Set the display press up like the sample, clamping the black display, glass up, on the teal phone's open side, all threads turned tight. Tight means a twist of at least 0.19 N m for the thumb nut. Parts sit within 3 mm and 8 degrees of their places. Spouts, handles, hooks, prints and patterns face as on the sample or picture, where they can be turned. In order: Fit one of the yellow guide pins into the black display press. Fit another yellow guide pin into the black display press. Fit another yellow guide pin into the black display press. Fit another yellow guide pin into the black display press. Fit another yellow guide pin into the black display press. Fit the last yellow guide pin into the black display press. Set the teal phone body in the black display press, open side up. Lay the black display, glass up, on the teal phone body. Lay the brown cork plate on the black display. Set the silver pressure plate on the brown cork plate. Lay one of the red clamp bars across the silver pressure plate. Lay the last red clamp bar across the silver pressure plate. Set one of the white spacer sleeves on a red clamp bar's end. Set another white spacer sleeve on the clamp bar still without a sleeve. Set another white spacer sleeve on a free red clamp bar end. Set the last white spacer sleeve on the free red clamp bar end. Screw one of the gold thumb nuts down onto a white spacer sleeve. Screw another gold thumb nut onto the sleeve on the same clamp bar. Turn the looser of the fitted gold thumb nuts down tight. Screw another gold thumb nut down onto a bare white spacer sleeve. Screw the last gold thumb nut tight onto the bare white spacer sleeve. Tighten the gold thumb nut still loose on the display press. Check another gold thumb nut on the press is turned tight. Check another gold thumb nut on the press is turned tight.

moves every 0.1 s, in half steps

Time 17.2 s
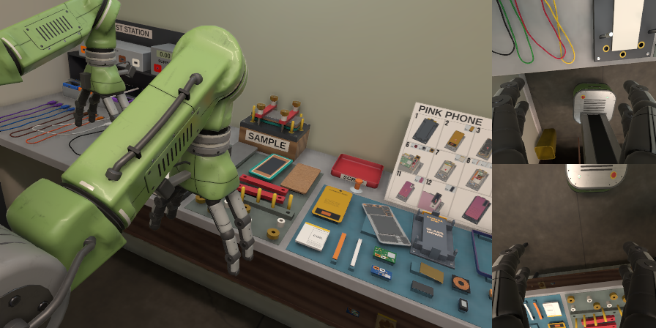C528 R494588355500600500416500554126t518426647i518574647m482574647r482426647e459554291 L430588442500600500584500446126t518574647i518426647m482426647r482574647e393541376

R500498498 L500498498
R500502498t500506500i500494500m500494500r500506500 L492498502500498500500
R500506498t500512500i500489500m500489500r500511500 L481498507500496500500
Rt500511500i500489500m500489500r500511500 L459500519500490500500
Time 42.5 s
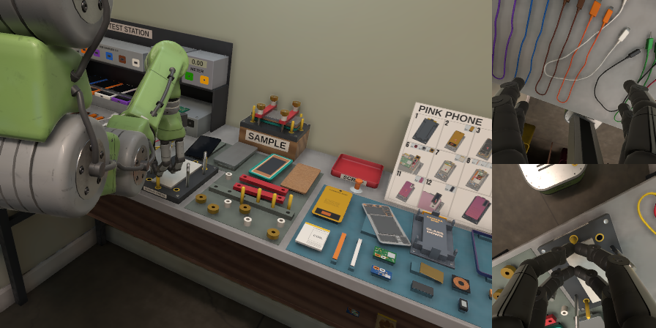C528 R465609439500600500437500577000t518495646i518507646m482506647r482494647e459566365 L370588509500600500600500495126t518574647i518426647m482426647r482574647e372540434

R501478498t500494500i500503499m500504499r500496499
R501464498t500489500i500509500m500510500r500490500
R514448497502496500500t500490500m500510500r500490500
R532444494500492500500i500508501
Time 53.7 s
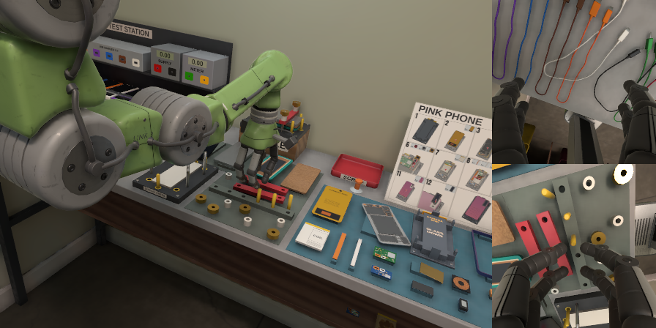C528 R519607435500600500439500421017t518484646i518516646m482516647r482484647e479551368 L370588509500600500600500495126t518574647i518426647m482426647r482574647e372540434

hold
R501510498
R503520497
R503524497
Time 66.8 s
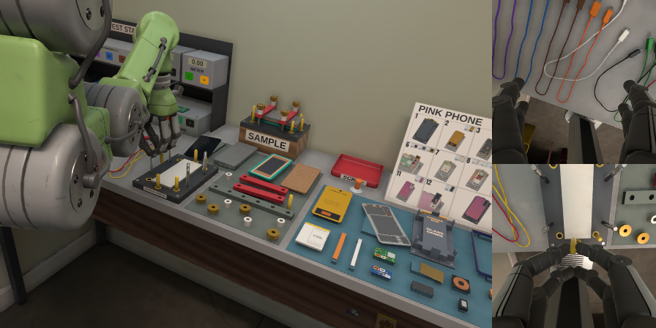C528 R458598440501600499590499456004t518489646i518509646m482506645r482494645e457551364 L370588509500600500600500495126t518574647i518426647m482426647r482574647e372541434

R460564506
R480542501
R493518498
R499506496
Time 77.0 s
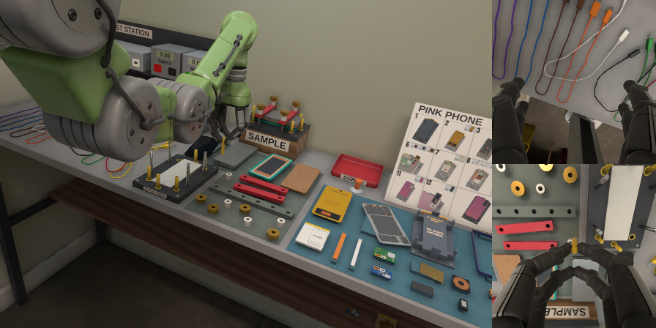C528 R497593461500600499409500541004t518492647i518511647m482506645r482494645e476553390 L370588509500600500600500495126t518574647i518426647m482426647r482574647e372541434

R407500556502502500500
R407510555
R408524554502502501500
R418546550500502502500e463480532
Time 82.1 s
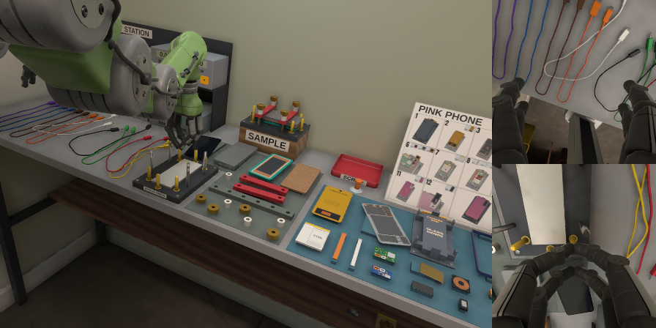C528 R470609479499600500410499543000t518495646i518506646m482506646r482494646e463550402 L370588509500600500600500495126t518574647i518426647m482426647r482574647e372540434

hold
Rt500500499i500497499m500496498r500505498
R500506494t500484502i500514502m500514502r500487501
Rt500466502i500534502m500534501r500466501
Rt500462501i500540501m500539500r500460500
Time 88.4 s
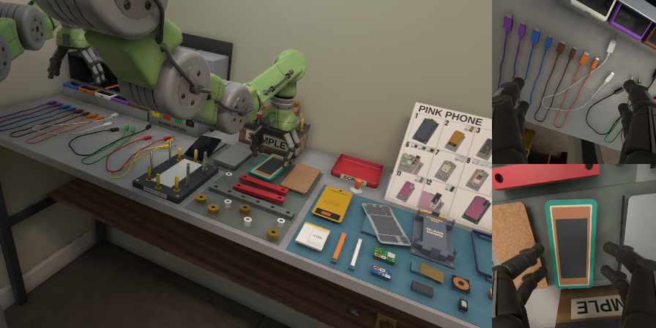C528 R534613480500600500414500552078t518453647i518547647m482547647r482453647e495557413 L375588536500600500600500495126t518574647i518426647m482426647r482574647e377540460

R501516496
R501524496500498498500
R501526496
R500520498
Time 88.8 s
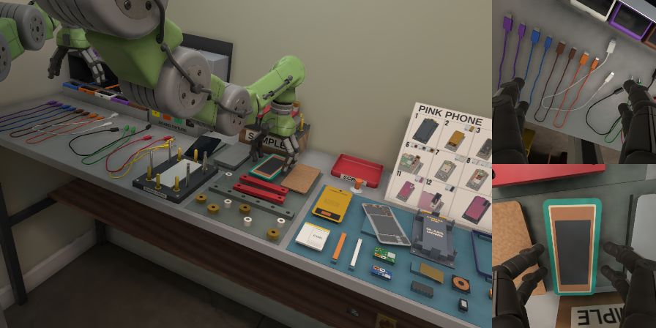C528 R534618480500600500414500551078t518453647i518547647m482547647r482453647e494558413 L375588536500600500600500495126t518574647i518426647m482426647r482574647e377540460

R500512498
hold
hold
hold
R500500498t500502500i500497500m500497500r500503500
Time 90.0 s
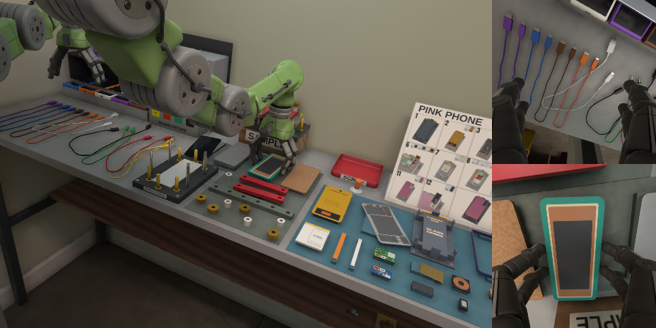C528 R533620480500600500414500551071t518456647i518544647m482544647r482456647e494558413 L375588536500600500600500495126t518574647i518426647m482426647r482574647e377540460

R499498494
Rt500502500i500497500m500497500r500503500
Rt500506499i500490499m500490499r500509499
Rt500511499i500483498m500484498r500516498
R499496496t500513499i500481498m500481498r500518498
R497484497
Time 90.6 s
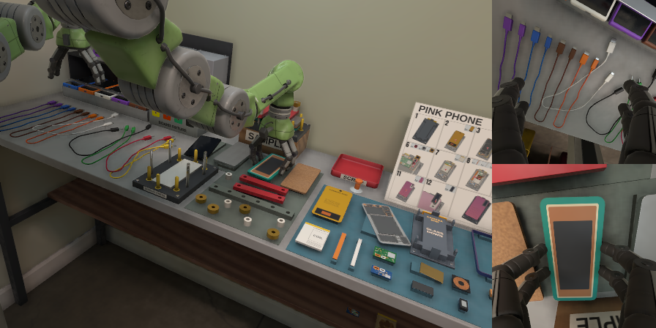C528 R533620480500600500414500551068t518458647i518542647m482542647r482458646e494558413 L375588536500600500600500495126t518574647i518426647m482426647r482574647e377540460

R492466494
R474436486
R451414479500498500500
R429414471
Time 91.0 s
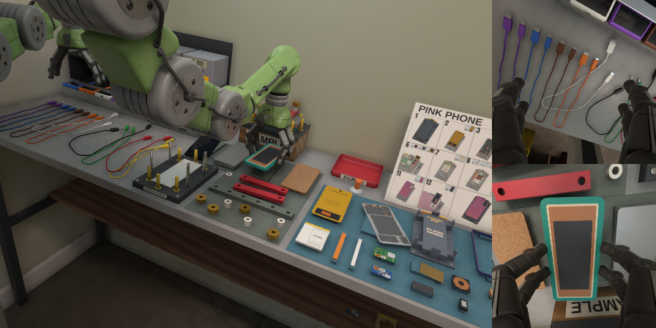C528 R528608478501600500414500551067t518458647i518542647m482541647r482458646e491560411 L376588536500600500600500495126t518574647i518426647m482426647r482574647e377540460

R412432462500496502500
R403460460499496502500
R401484461498496500500
R401496461498496500500
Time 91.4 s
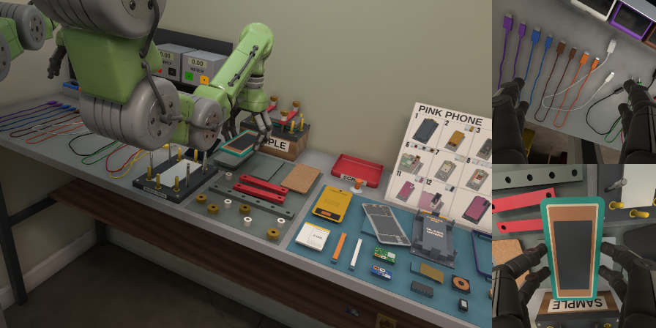C528 R509599470501600501413500548067t518458647i518542647m482541647r482458646e481563403 L375588536500600500600500495126t518574647i518426647m482426647r482574647e377540460

R401500459499496502500
R403500459499496502500
R402500457499496502500
R402500457498494500500
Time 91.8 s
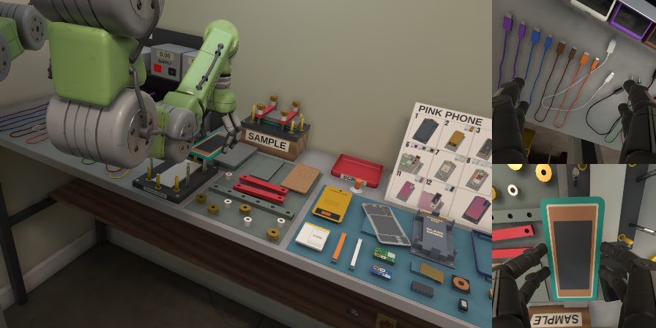C528 R489599462501600501411500546067t518458647i518542647m482541647r482458646e471565392 L375588536500600500600500495126t518574647i518426647m482426647r482574647e377540460

R405500460
R419500467499496502500
R438502474
R463514485499498502500
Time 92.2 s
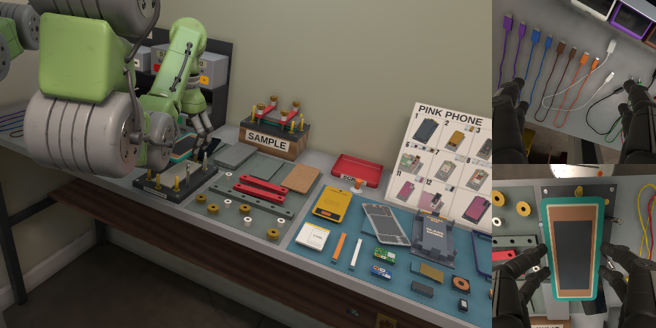C528 R472599455501600501410500544067t518458647i518542647m482541647r482458646e464565384 L375588536500600500600500495126t518574647i518426647m482426647r482574647e377540460

R483526492
R495532495
R499530496
R501518496
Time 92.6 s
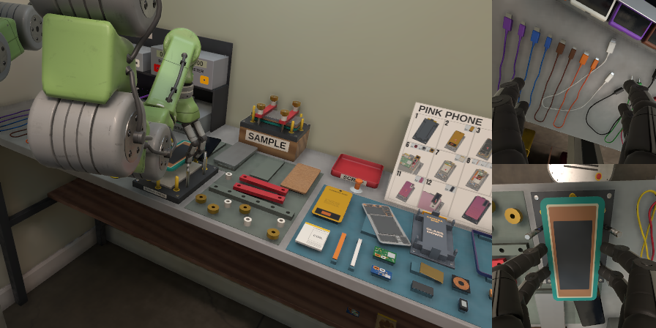C528 R470605455500600500410500543067t518458647i518542647m482541647r482458646e464570383 L376588536500600500600500495126t518574647i518426647m482426647r482574647e377540460

R501506496
hold
hold
R500498500
R502502501
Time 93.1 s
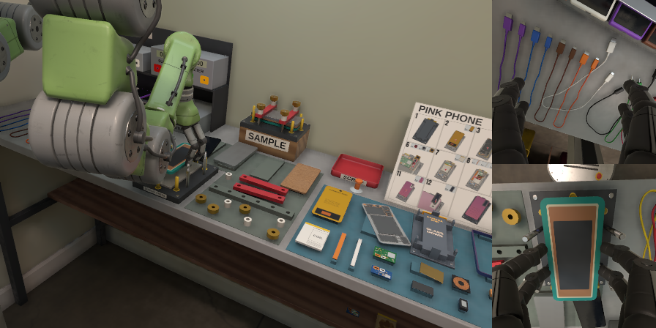C528 R470606455500600500410500543067t518458647i518542647m482541647r482458646e464570382 L375588536500600500600500495126t518574647i518426647m482426647r482574647e377540460

R502506501
R502510500e500502502
R500510498e500500498
R499512496e500502498
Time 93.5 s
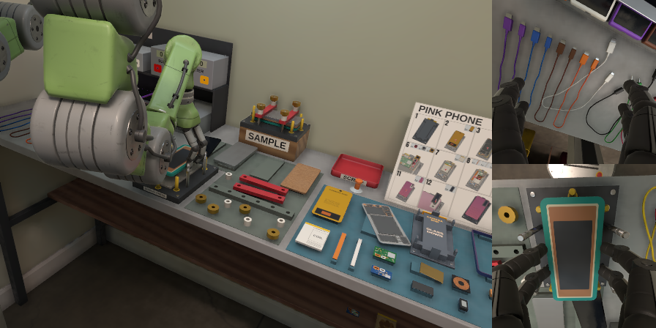C528 R470608455500600500410500543067t518458647i518542647m482541647r482458646e464571382 L375588536500600500600500495126t518574647i518426647m482426647r482574647e377540460

R501512496e500504498
R501514498e500504498
R501516498e499504496
R500520498
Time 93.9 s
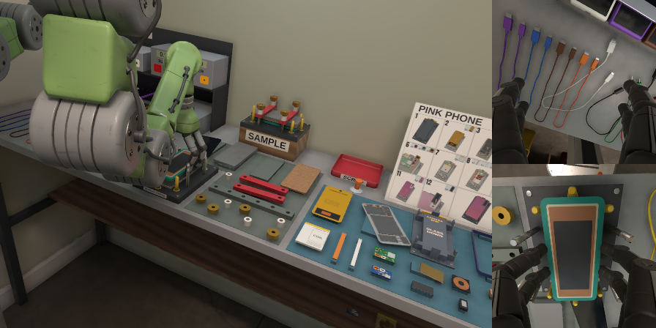C528 R470612455500600500410500543067t518458647i518542647m482541647r482458646e464572382 L375588536500600500600500495126t518574647i518426647m482426647r482574647e377540460

R500522498
R500520498
R501514496
R501508496
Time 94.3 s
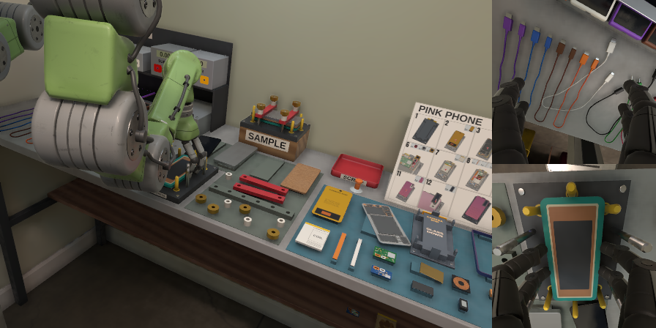C528 R470616455500600500410500543067t518458647i518542647m482541647r482458646e464574381 L375588536500600500600500495126t518574647i518426647m482426647r482574647e377540460

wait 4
Rt500509499i500487499m500487499r500513499
R501498498t500503500i500495500m500496500r500504500
Rt500499500i500501500m500501500r500499500
Rt500499500i500501500m500501500r500499500
R500498498t500498500i500502500m500502500r500498500
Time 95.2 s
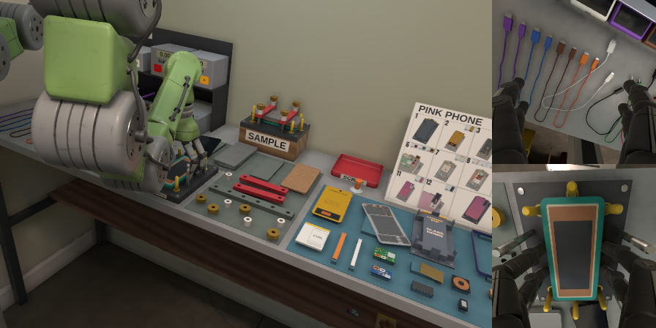C528 R470617455500600500410500543071t518456647i518544647m482543647r482456647e464574381 L375588536500600500600500495126t518574647i518426647m482426647r482574647e377540460

R500496498t500498500i500502500m500502500r500498500
R500482498t500494500i500505500m500505500r500494500
R501466498t500493500i500508500m500508500r500493500
R501438498
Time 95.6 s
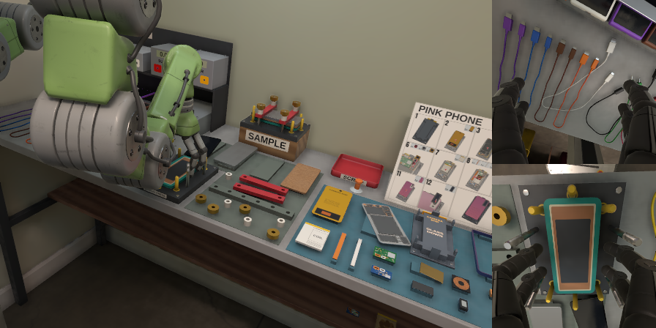C528 R470612455500600500410500543083t518450647i518549647m482549647r482451647e464573381 L375588536500600500600500495126t518574647i518426647m482426647r482574647e377540460

R500418498i500504500
R501418506500498500500
R506436517
R515462544500494500500
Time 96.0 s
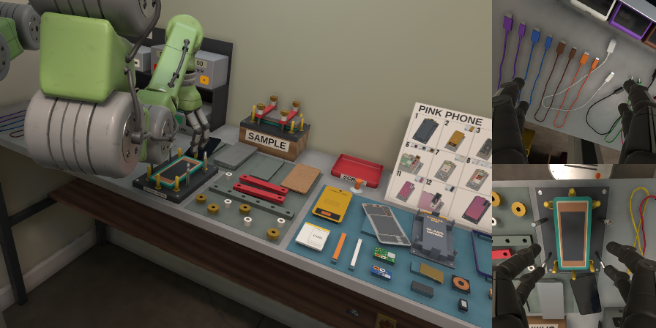C528 R471597458500600500409500542087t518449647i518551647m482552647r482449647e464563385 L375588536500600500600500495126t518574647i518426647m482426647r482574647e377540460

R522484571500490500500
R527496590500488500500
R529502598500488500500
R530516602502486500500
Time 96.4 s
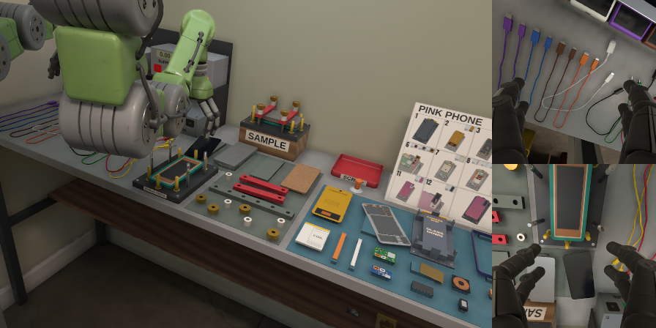C528 R476597478500600499406500534087t518449647i518551647m482552647r482449647e467558402 L375588536500600500600500495126t518574647i518426647m482426647r482574647e377540460

R531534599504486499500
R531556597504486499500
R527570592504488499500
R520562571504490501500
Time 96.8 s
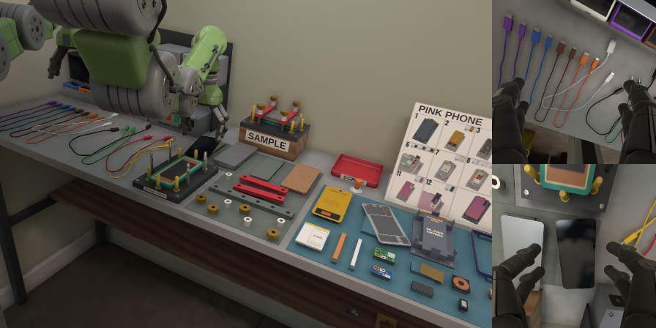C528 R482609497500600498403501525087t518449647i518551647m482552647r482449647e471554421 L375588536500600500600500495126t518574647i518426647m482426647r482574647e377540460

R513542544
R507520521
R501506504504500499500
hold
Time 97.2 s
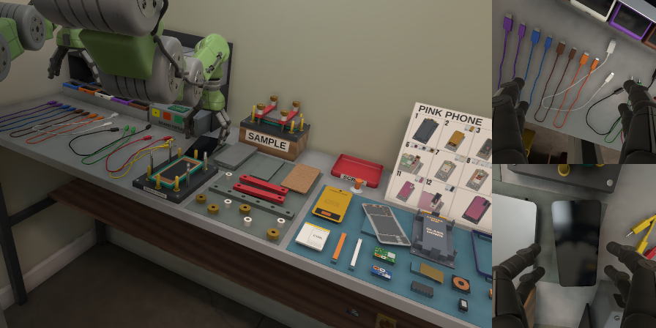C528 R483613502500600499403500523087t518449647i518551647m482552647r482449647e472551426 L375588536500600500600500495126t518574647i518426647m482426647r482574647e377540460

hold
R500512498
R500524498
R500530498
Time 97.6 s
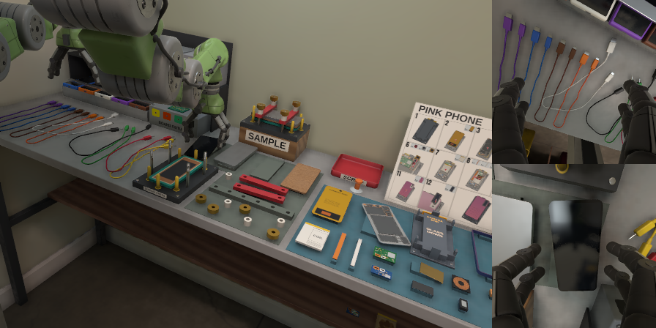C528 R483616502500600500403500523087t518449647i518551647m482552647r482449647e472551425 L375588536500600500600500495126t518574647i518426647m482426647r482574647e377540460

R501526498
R501520496
R501510496
hold
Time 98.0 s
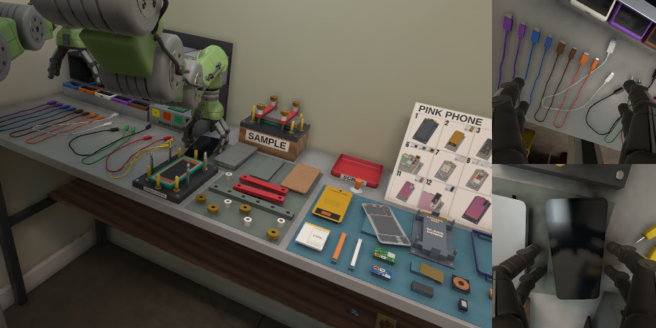C528 R483620502500600500403500523087t518449647i518551647m482552647r482449647e472552426 L375588536500600500600500495126t518574647i518426647m482426647r482574647e377540460

hold
R503500495t500505500i500498500m500498500r500503500
R507502494t500507500i500496500m500496500r500505500
R509500494t500506500
R509498494t500502500i500496500m500496500r500504500
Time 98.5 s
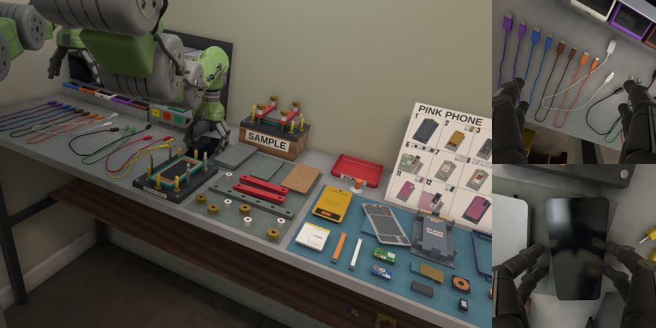C528 R484620502500600500403500523078t518455647i518549647m482549647r482453647e472552425 L375588536500600500600500495126t518574647i518426647m482426647r482574647e377540460

R507498494i500496500m500496500r500503500
R507498496
Rt500499500i500497500m500497500r500504500
Rt500504499i500491499m500491499r500510499
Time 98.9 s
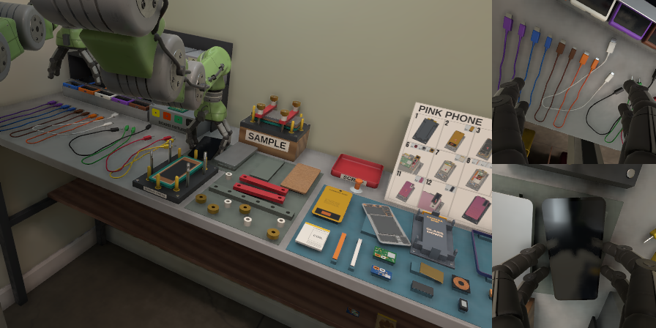C528 R486620502500600500403500523075t518455647i518545647m482546647r482455647e473552425 L375588536500600500600500495126t518574647i518426647m482426647r482574647e377540460

Rt500510499i500484498m500484498r500517498
Rt500501500i500501500m500501500r500498500
Rt500498500r500497500
Ri500504500r500496500
Ri500502500
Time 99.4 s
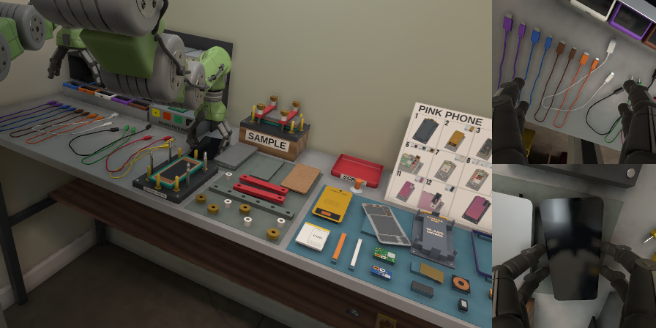C528 R486620502500600500403500523074t518455646i518545647m482545647r482455646e473552425 L375588536500600500600500495126t518574647i518426647m482426647r482574647e377540460

R501498496t500503500i500497500m500498500r500503500
R500498494t500505500i500495500m500495500r500505500
Rt500505500
Rt500500501i500500499m500500499r500501500
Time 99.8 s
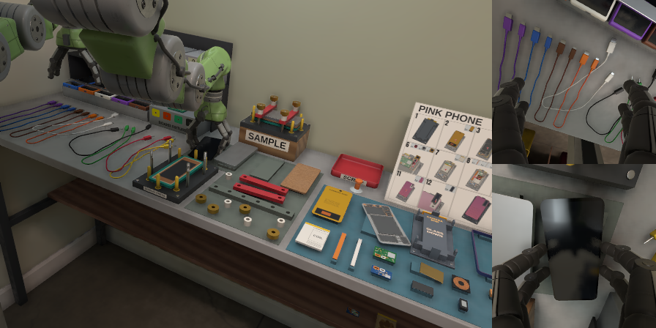C528 R486620501500600500403500523070t518457647i518543647m482543647r482457646e473552425 L375588536500600500600500495126t518574647i518426647m482426647r482574647e377540460

Rt500504500i500493500m500494500r500507500
Rt500510499i500486499m500487499r500514499
R499496496t500514498i500481498m500481498r500519498
R499484494
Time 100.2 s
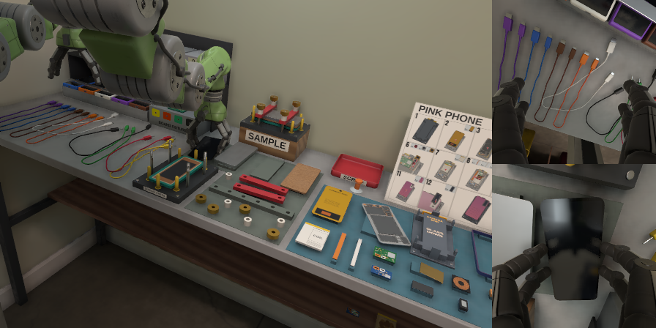C528 R486620501500600500403500523068t518459647i518542646m482542647r482459646e473552425 L375588536500600500600500495126t518574647i518426647m482426647r482574647e377540460

R498466490
R493436473502502500500i500482498
R486414452500506500500
R477414423500510500500
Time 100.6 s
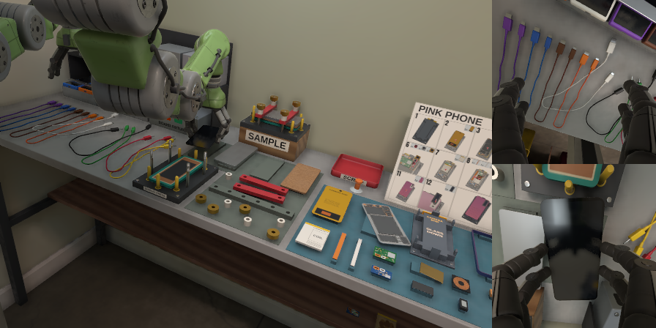C528 R484606495501600501403500526067t518459647i518542646m482542647r482459646e472556420 L375588536500600500600500495126t518574647i518426647m482426647r482574647e377540460

R470426405498512500500
R465454395498514500500
R465476395498514500500
R465496393496514501500
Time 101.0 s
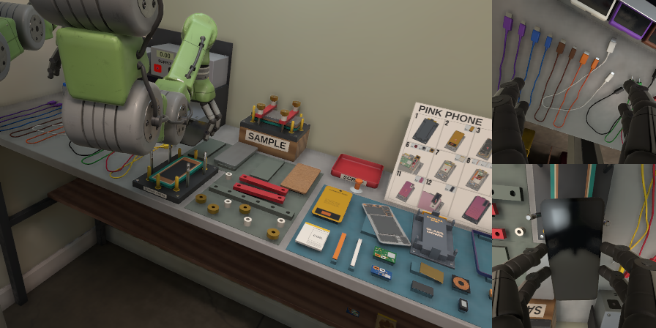C528 R477598474501600502406500535067t518459647i518542646m482542647r482459646e468562403 L375588536500600500600500495126t518574647i518426647m482426647r482574647e377540460

R465500395496514501500
R470502406496512501500
R477506423498510500500
R485524450498508500500
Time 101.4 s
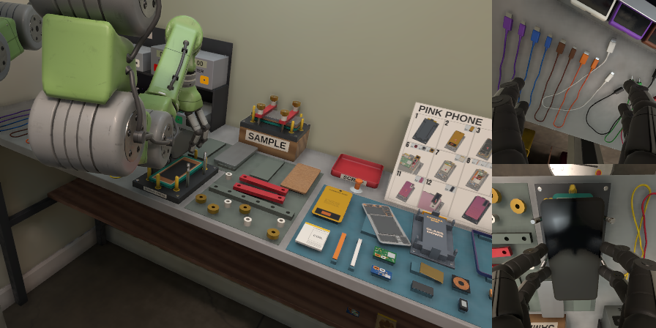C528 R471599456501600502410500543067t518459647i518542646m482542647r482459646e464565386 L375588536500600500600500495126t518574647i518426647m482426647r482574647e377540460

R494540475
R498542492
R500534498
R501520498498500500500
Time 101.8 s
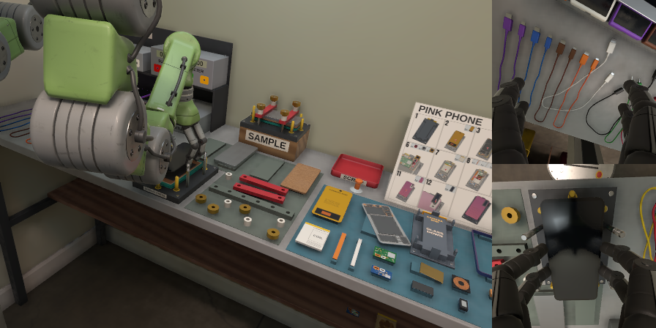C528 R470607455500600500410500544067t518459647i518542646m482542647r482459646e464571383 L375588536500600500600500495126t518574647i518426647m482426647r482574647e377540460

R501506496
hold
Re500458484
hold
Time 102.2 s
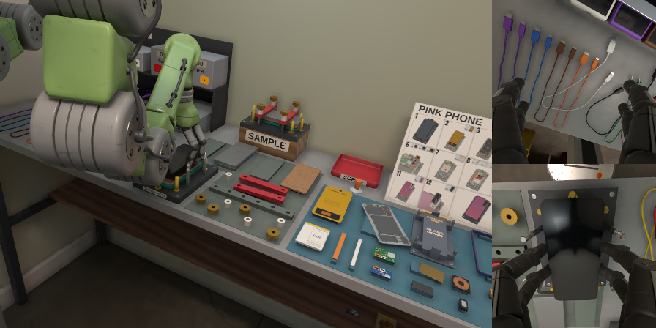C528 R470607455500600500410500544067t518459647i518542646m482542647r482459646e464571383 L375588536500600500600500495126t518574647i518426647m482426647r482574647e377540460

hold
R501506498
R501514498
R501516498
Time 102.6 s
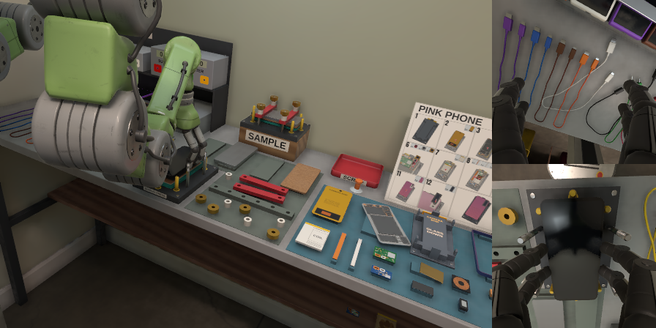C528 R470609455500600500410500544067t518459647i518542646m482542647r482459646e464572382 L375588536500600500600500495126t518574647i518426647m482426647r482574647e377540460

R501512498502502501500e501504498
R501510498e501500498
R500514498e500502498
R500522498e500506498
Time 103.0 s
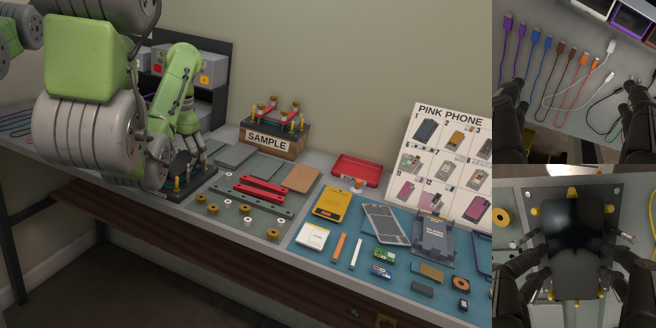C528 R470612455500600500410500544067t518459647i518542646m482542647r482459646e464573382 L375588536500600500600500495126t518574647i518426647m482426647r482574647e377540460

R500526498e499506496
R501520498
R501510496
hold
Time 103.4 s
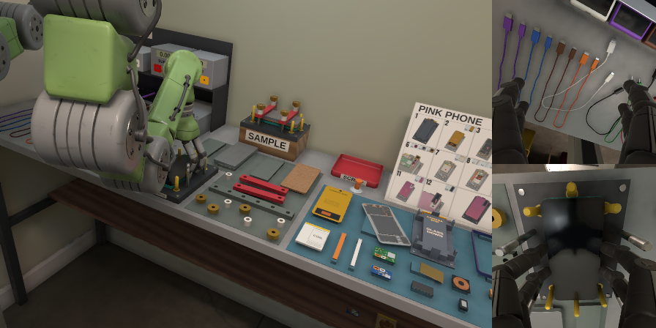C528 R470616455500600501410500544067t518459646i518542646m482542647r482459646e464574381 L375588536500600500600500495126t518574647i518426647m482426647r482574647e377540460

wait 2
Rt500506499i500491499m500491499r500509499
R500498498t500499500i500499500m500499500r500500501
Ri500501500m500501500r500499500
Rt500499500i500502500m500502500r500498500
Rt500498500i500502500m500502500r500498500
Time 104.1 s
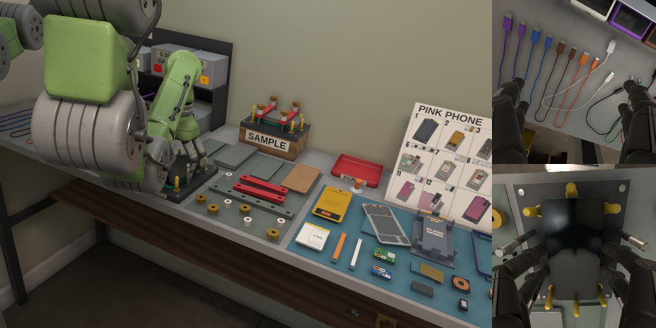C528 R470616455500600501410500544072t518457646i518544646m482545647r482457647e464574381 L375588536500600500600500495126t518574647i518426647m482426647r482574647e377540460

R501496496t500497500i500503500m500503500r500498500
R501484496t500495500i500504500m500504500r500496500
R501466498t500497500i500503500m500502500
R501440498
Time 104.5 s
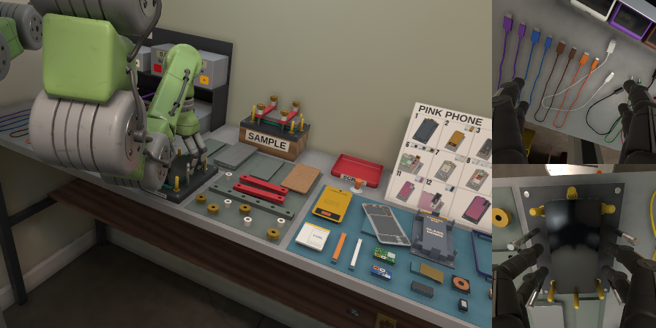C528 R470611455500600501410499544079t518453646i518547647m482548647r482453647e464573381 L375588536500600500600500495126t518574647i518426647m482426647r482574647e377540460

R501424498
R508432500
R523454500
R551478506
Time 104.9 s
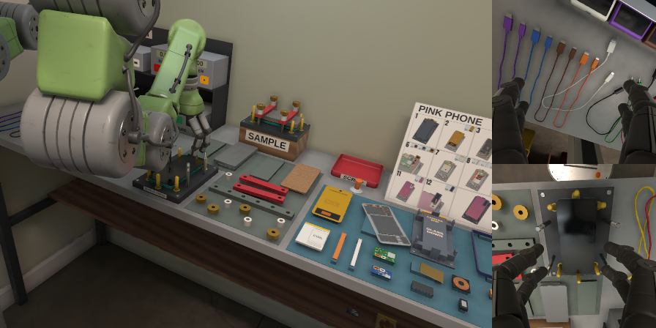C528 R473599455500600501410499544079t518453646i518548646m482547647r482453647e465564383 L375588536500600500600500495126t518574647i518426647m482426647r482574647e377540460

R579492509
R598498512
R607500514
R611498515
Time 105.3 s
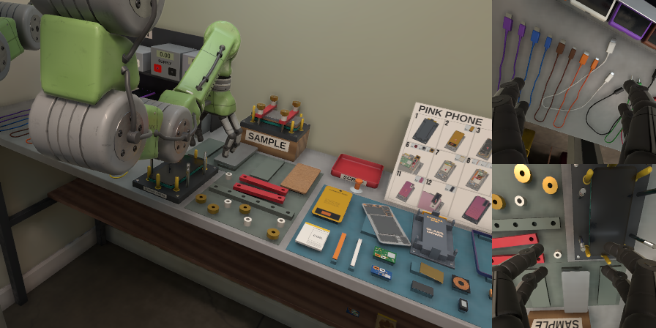C528 R494599459499600500410499544079t518453646i518548646m482547647r482453647e471562388 L376588536500600500600500495126t518574647i518426647m482426647r482574647e377540460

R611498513500498498500
R611498513
R609498514
R609498514
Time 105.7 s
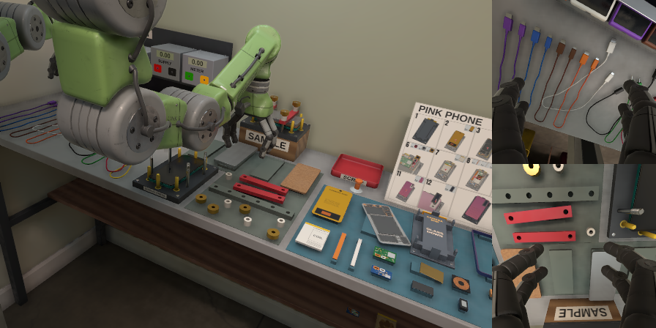C528 R517599462499600500410499544079t518453646i518548646m482547647r482453647e481559396 L375588536500600500600500495126t518574647i518426647m482426647r482574647e377540460

R611500515
R609508516
R609518516
R607540514
